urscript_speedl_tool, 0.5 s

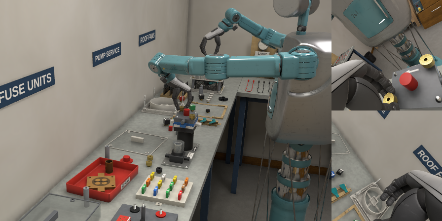R 249 353 2038, 0 100 1, -100 0 0, 36, tips 14 21 124, 24 72 125, 6 73 125. L 89 519 1604, 1 100 0, -96 1 -28, 16, tips 16 -31 124, 24 -61 125, 7 -64 126. Base. Camera 699, 1 32 95, 100 -4 0

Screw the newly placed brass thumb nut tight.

speedl(in_tool([0.000, 0.000, 0.000, 0.00, 0.00, 0.00]), a=5) # right
rq_move(159) # right
set_thumb([0.000, 0.000, 0.000]) # right
set_index([0.000, 0.000, 0.000]) # right
set_middle([0.000, 0.000, 0.000]) # right
speedl(in_tool([0.000, 0.002, -0.001, 0.00, 0.01, 0.22]), a=5) # left
rq_move(195) # left
set_thumb([0.006, 0.024, 0.005]) # left
set_index([0.001, -0.014, 0.002]) # left
set_middle([0.001, -0.019, 0.004]) # left
set_base([0.000, 0.000, 0.000])
